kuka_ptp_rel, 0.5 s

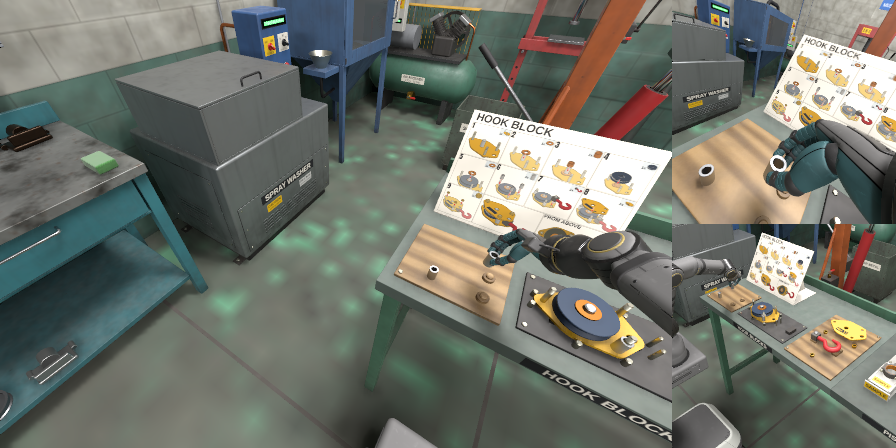R joints 64 17 73 109 21 30 -12, 505 123 111, -8 47 -88, 99 16 0, 14, tips 13 27 105, 20 55 105, 5 53 105. Torso joints 465. Base. Camera 9 202 571, 61 38 -69, 53 -85 0

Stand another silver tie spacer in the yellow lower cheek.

PTP_REL {A1 3.41, A2 6.97, A3 -7.37, A4 -7.19, A5 -3.42, A6 5.32, A7 -4.86}
GRIP(0.5)
